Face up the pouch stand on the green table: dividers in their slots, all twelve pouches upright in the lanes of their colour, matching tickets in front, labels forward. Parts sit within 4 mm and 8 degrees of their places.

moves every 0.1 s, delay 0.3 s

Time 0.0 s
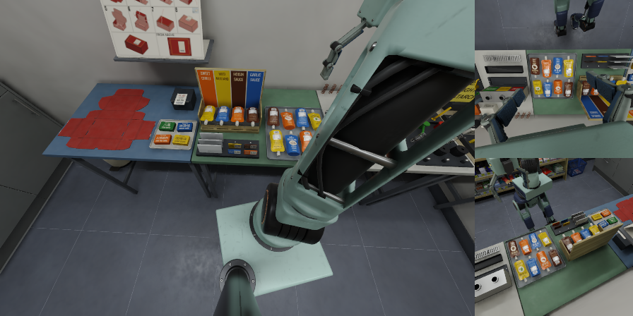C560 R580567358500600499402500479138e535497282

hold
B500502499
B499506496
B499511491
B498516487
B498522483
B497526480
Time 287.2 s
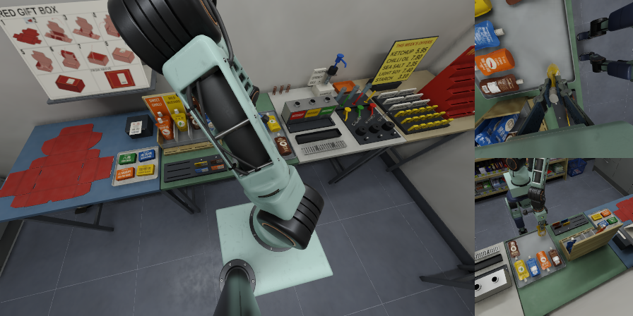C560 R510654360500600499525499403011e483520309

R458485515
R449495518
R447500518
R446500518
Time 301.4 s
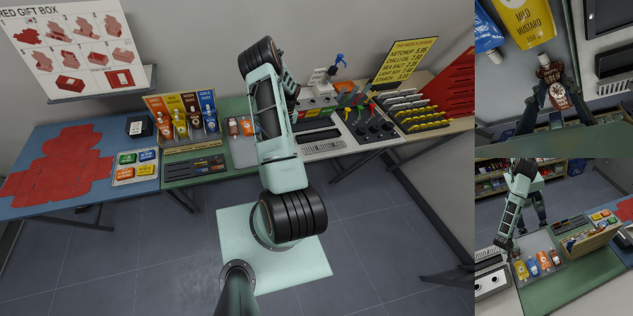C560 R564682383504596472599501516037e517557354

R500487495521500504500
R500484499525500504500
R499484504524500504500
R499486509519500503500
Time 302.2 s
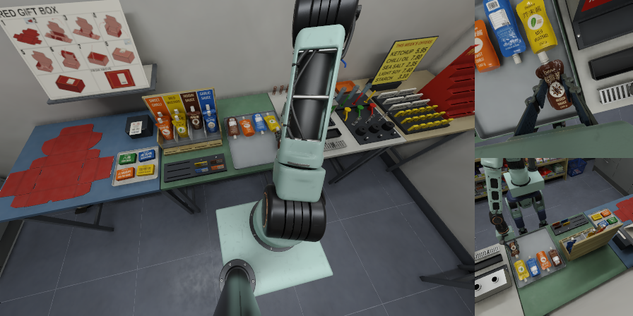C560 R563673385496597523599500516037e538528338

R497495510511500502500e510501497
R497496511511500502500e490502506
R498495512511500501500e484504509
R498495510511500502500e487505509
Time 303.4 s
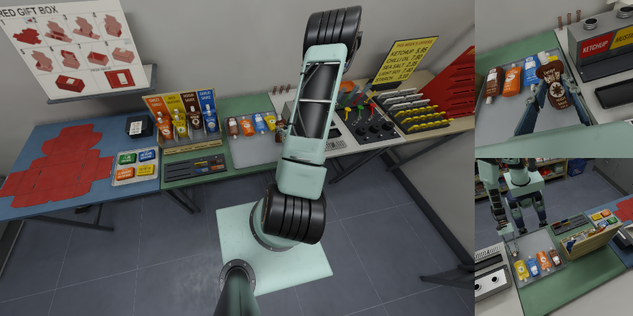C560 R562666391487556582599500516037e549539344

R500504489514500503500e504552509
R499504495507500502512e503527503
Re500511501
R499502500500500501518
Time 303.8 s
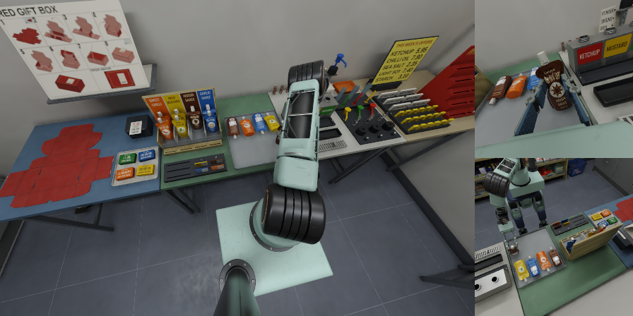C560 R564667384486526595599499515037e551570355

R500504500
R500506500500500500518
R500506500
R499505500500500500522
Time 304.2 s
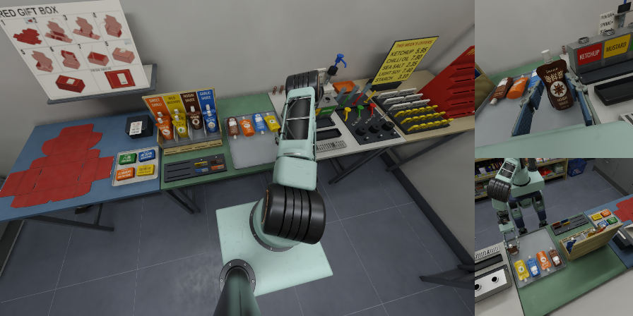C560 R563668383485523596599500515058e551577356

hold
hold
hold
R500498501497499500500
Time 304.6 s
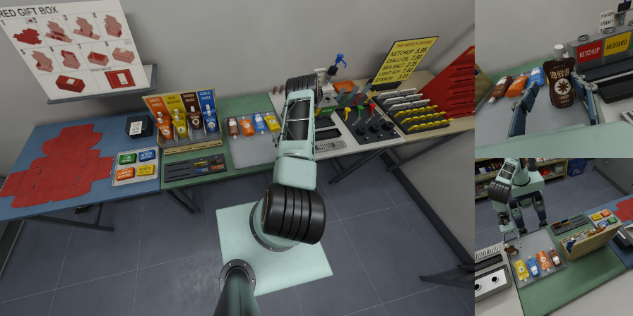C560 R563670383485522596599500515084e552580357

R500489501487499498500
R499480501477500496500
R498473501471500496500e435415483
R499469501468500496500e428411467
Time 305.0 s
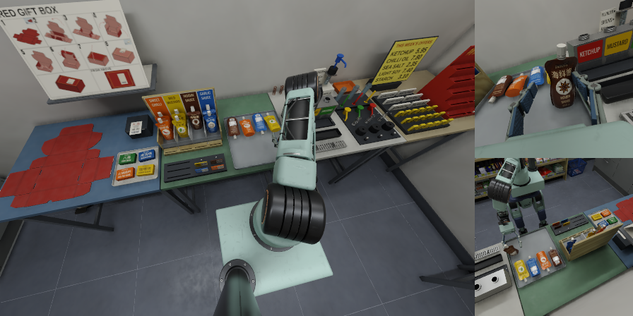C560 R563669383484527595599500516086e551578356

R499470501468503497500e439419453
R500472500469508500500e449436450
R501474501471512502500e465452454
R502479502476515503500e482467465
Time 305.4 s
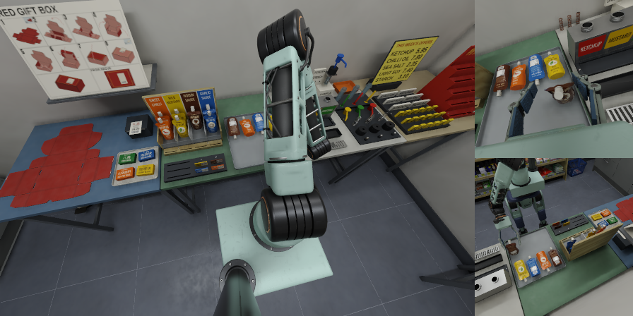C560 R563657384486565575599502516086e527544349

R502484503480517504500e491481478
R501486504482518505487e490493490
R500488504484524506500e477508501
R500491502485533506500e469519508
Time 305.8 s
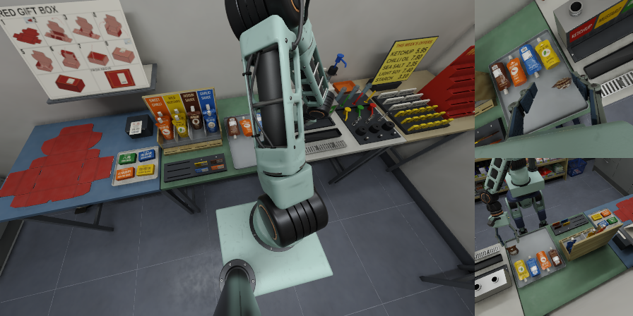C560 R563648384494589545599509496086e512522330

R499494501486539506483e469525512
R500495501487545506500e473529515
R500497501488547506478e479531517
R499497502489547506500
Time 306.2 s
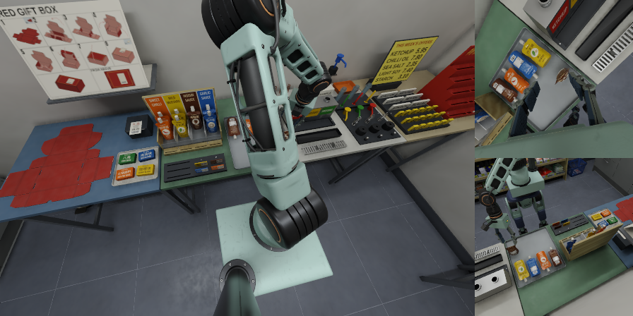C560 R563643385499597524588512454071e504524329

R500497501491540505486
R500498501493528503500
R500499500496516502500
R500500500499508501500
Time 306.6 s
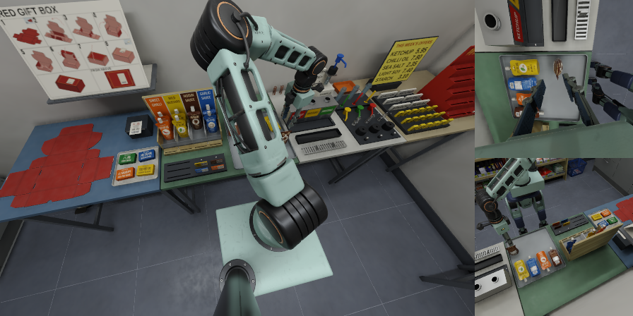C560 R563641385501600505538504407044e495536336

hold
hold
R500500501500500500500
hold
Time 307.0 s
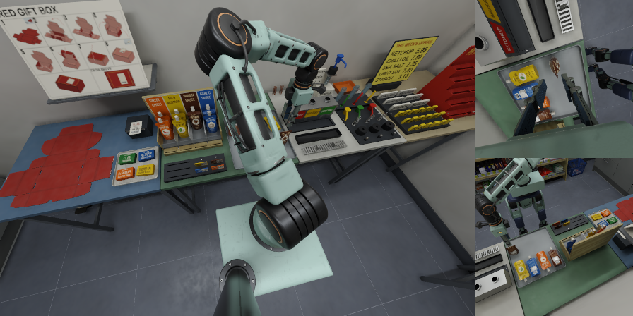C560 R563640385499600500516500401039e495541339

R500500500
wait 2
R500501500501493500505
R501502499502484499518
R503504499505473498500
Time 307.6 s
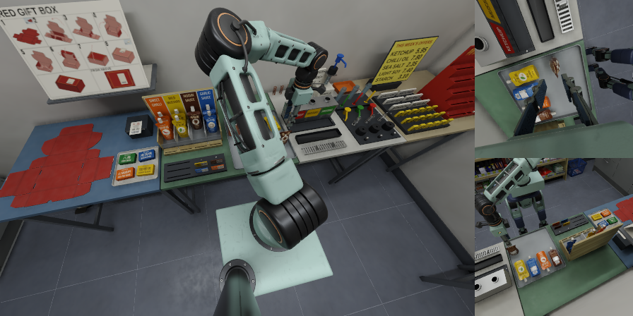C560 R563640386499600500516500401039e495541339

R503505499507463497525
R504506498507458497500e510482491
R504506498507457497519
R504506499508457496500
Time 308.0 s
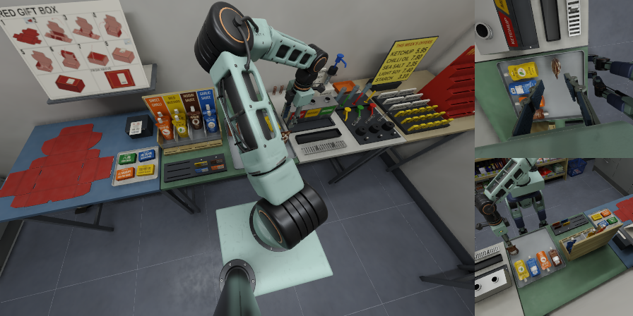C560 R563642385500600503539503408057e496538337

R504507498508458496513
R502509498511462495500
R502512499514466495500
R501513498516473496500
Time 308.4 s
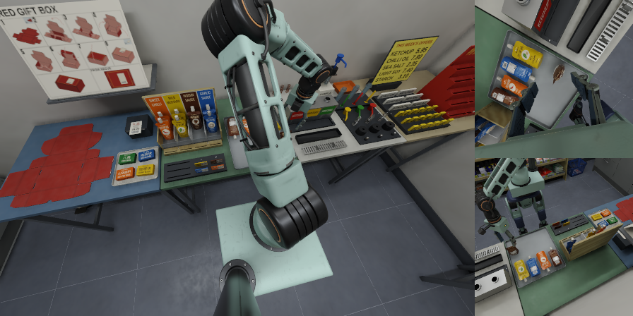C560 R565644385499599515587509451084e503529333

R501515498518479497500
R499517497519483497500e526504508
R499520498522489500500e521522523
R499525499526493502500e528540537
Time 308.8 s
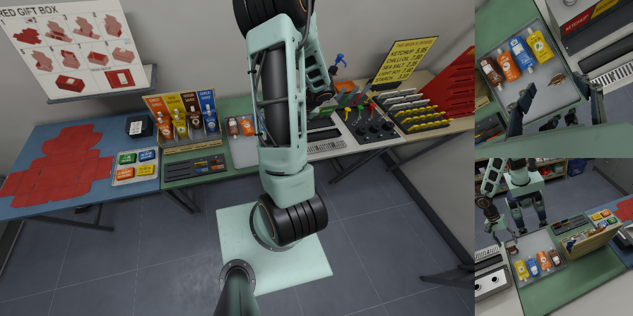C560 R566649384493594533600507502090e517521330

R503526500526497503500
R503527500524499503500
R502527499518500503500
R501524499509500502500e518542518
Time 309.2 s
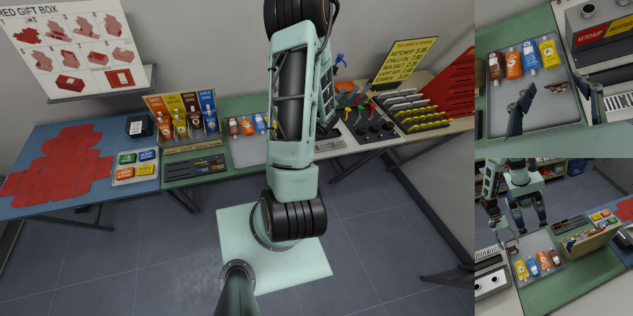C560 R565659383485578561598502521090e529529339

R500520499e501531513
R499513501e493521508
R499508500500500500460e493513505
hold
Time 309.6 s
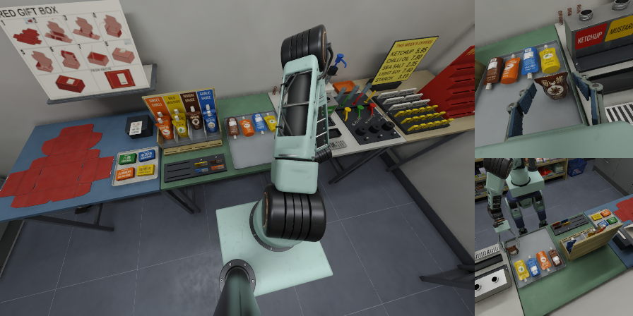C560 R566670383483559579598500521090e542552352

hold
hold
hold
hold
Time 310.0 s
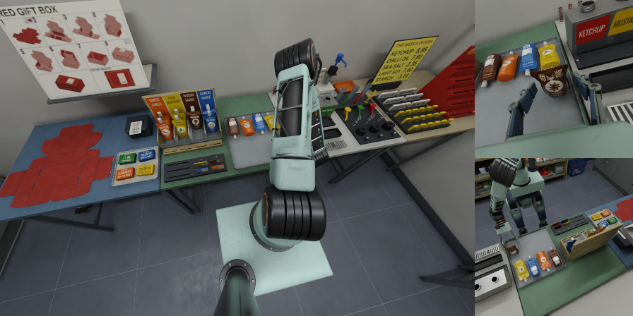C560 R566674383482559579598500522082e540558354

hold
hold
R500498501
R500492500
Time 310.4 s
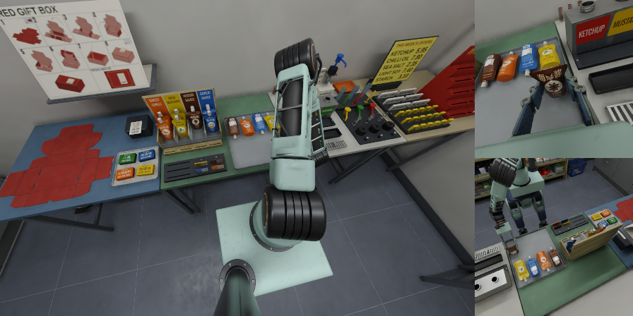C560 R566673383483559579598500522050e540558354

R500483500
R500473500
R496469500499502503500
R490467503497506508500
R482466505494510514500
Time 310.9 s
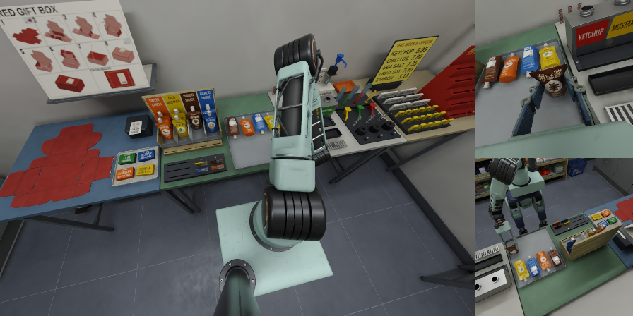C560 R566670383483559579598500521050e539554353

R474466507491514519500
R470468508489517522500
R468467509489518524500
R471470507488518524500
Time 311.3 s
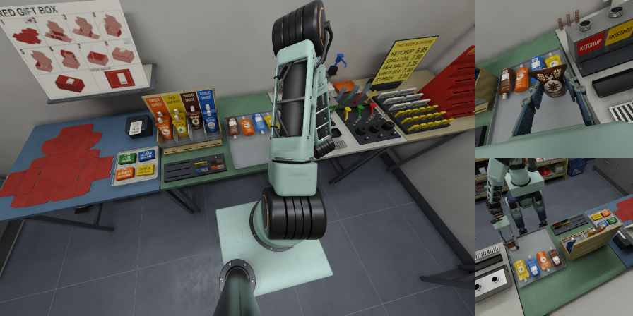C560 R562656384482561577598513512050e533536344

R478477506486516524500
R486484506484514524500
R495493503482513522500
R500498502481512522500
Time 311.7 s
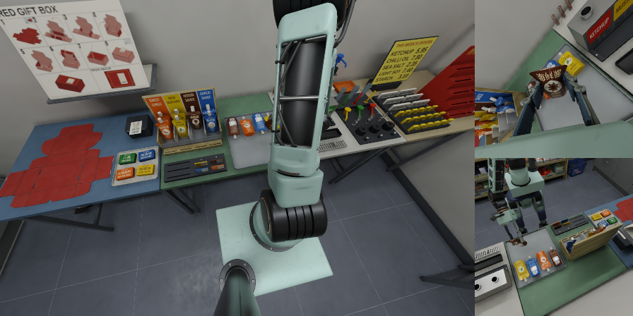C560 R549642387480567571588545482050e527515325

R501499501480512522500
R502500500480510523500e508512517
R501500500481508524500
R501502501482505525500
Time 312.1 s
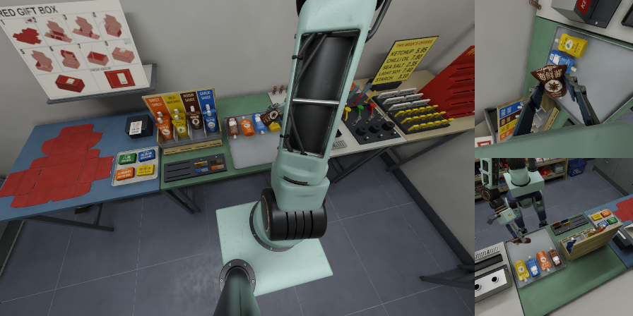C560 R545638389468576557562562452050e532510318

R501502501484503527500
R501501500485501528500
R502501500486500528500
R502500500488500525500
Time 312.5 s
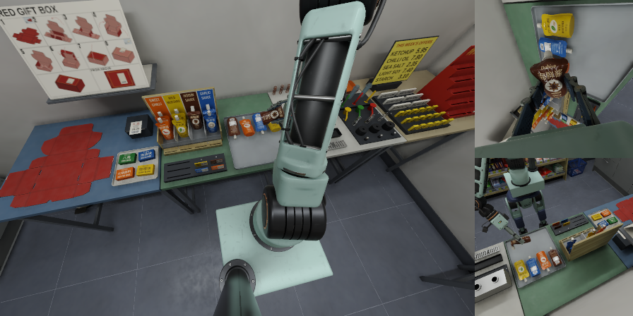C560 R545638390447575539532561427050e538518328

R501500500491501519500
R500499501495501511500
R499499500
R500500500500500501500
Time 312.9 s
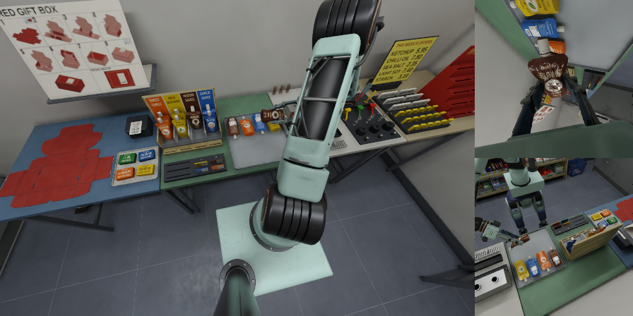C560 R546638390420555525509551414050e552535340

hold
R500499500
hold
hold
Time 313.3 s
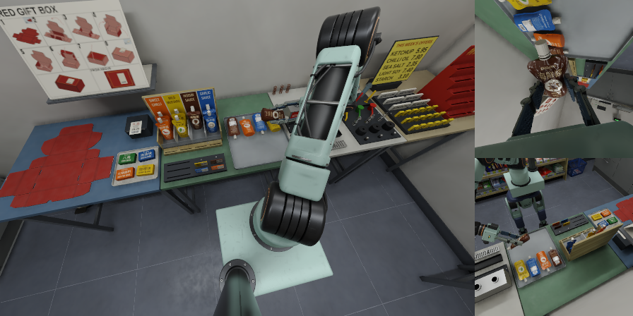C560 R546638390415548523503547412050e556539342

hold
R500500500505502501500
R500501500512504503500
R500501499519506505500
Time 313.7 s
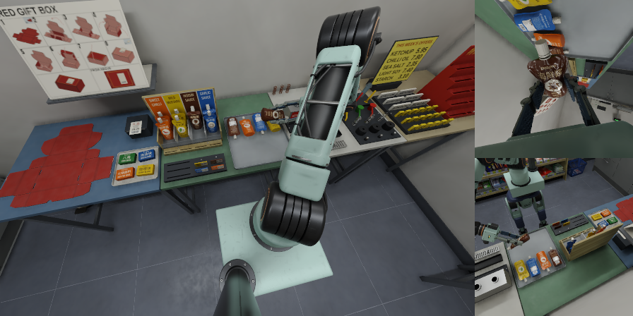C560 R546638390415548523503547412050e556539342

R500501498525508506500
R500501498529510506500
R501501498529510506500
R500501499529509506500
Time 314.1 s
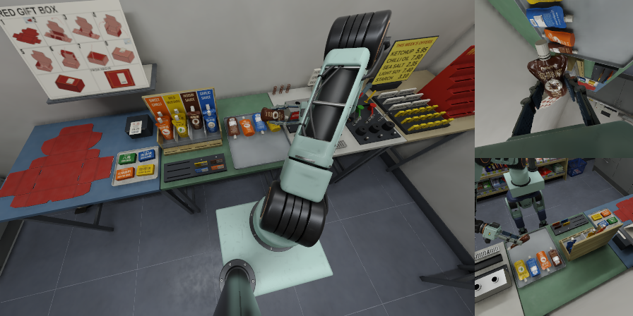C560 R546639390415537538494565425050e560540340

R500502499529509506500
R500502499528509504500e538536491
R500501499525507499500e538529484
R500500499519504489500
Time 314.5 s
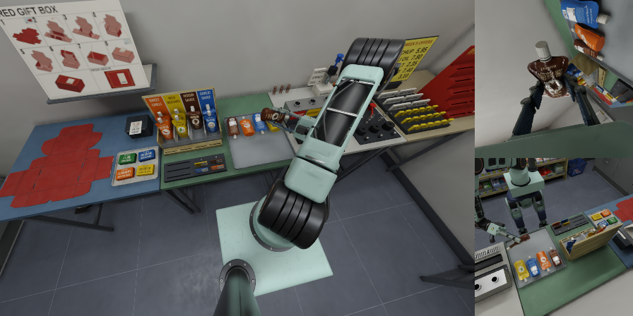C560 R546639390421506561478590462050e573549339

R499500499512501479500
R499498500509500472500
R500498500507500470500
R500497500506500469500
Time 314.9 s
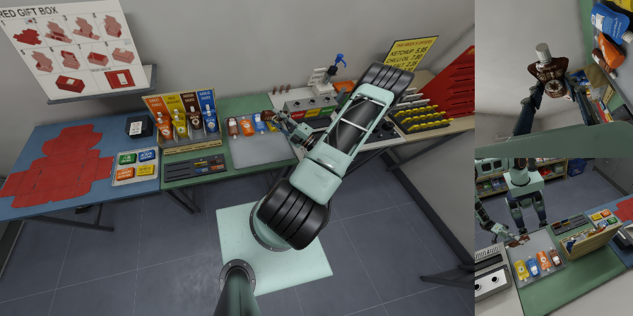C560 R546640389426491567485599496050e585560335

R499498500506500468500
R499498499507500469500
R499499499507500470500
R500499500506500470500
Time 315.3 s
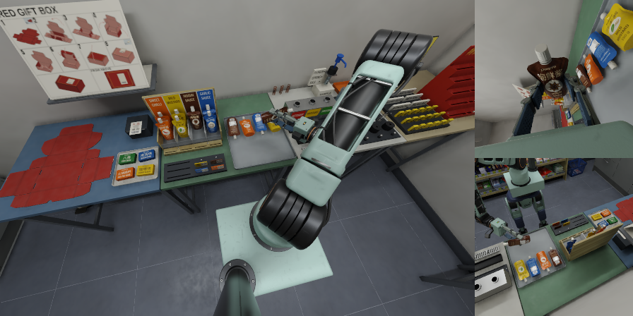C560 R546639389429518568531595507050e577544334

R500501499506500471500
R500507496505500473500
R500514493504500477500
R501520490505500478500e482500507
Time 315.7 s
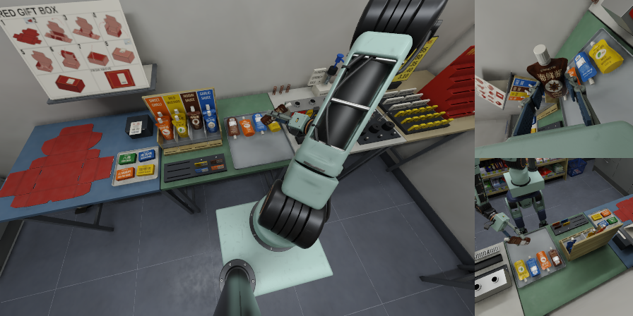C560 R546639389443542571570569516050e563527329

R502523489505500480500e484507513
R501524489504500481500e487511516
R501525489504500481500
R501525489504500481500
